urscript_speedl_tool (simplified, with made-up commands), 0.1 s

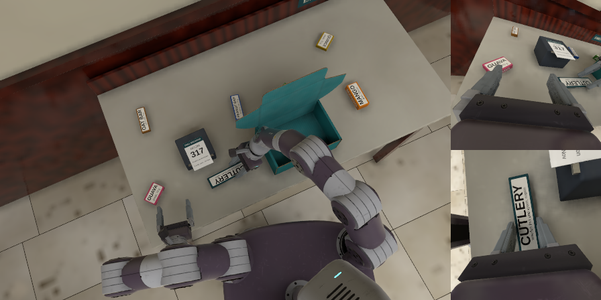R -32 1326 357, -48 84 -24, -45 0 89, 44. L -252 1274 206, -18 31 93, 97 -10 22, 94. Base. Camera 2119, -5 95 31, 100 6 0

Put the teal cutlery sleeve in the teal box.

right: speedl(in_tool([0.014, 0.001, -0.028, 0.00, 0.00, 0.00]), a=5)
right: rq_move(143)
left: speedl(in_tool([0.000, 0.000, 0.000, 0.00, 0.00, 0.00]), a=5)
left: rq_move(0)
set_base([0.000, 0.000, 0.00])
